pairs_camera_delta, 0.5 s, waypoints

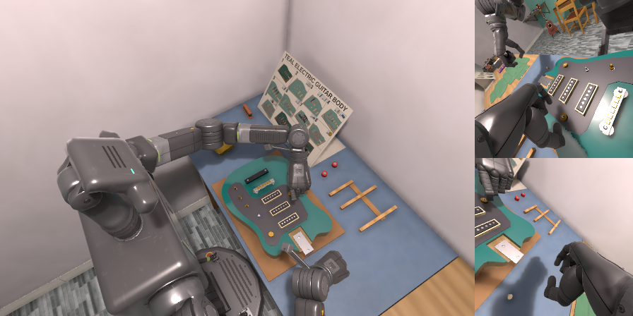R 262 335 871, 8 54 84, 81 -53 26, 12, tips 18 28 106, 17 66 107, 7 44 74, -10 40 66, -21 39 60. L 204 119 1065, 8 54 84, 1 -84 54, 27, tips 16 -19 107, 16 -77 110, 6 -44 75, -10 -40 66, -22 -39 60. Base. Camera 1890, -9 -54 -84

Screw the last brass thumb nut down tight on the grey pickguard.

R: position x=+0 y=+0 z=+0 rotation rx=+0.0 ry=+0.1 rz=+0.0 grip=+1 thumb thumb_x=+0 thumb_y=-1 thumb_z=+1 index index_x=+0 index_y=+0 index_z=+0 middle middle_x=+0 middle_y=+0 middle_z=+0 ring ring_x=+0 ring_y=+1 ring_z=-1 little little_x=+0 little_y=+1 little_z=+0 | L: position x=+1 y=-2 z=+1 rotation rx=-2.5 ry=-15.4 rz=-24.3 grip=-12 thumb thumb_x=+0 thumb_y=-4 thumb_z=-1 index index_x=+1 index_y=+11 index_z=-2 middle middle_x=+0 middle_y=+0 middle_z=+0 ring ring_x=+0 ring_y=+0 ring_z=-1 little little_x=+0 little_y=+0 little_z=+0 | base forward=+0 left=+0 turn_left=+0.0
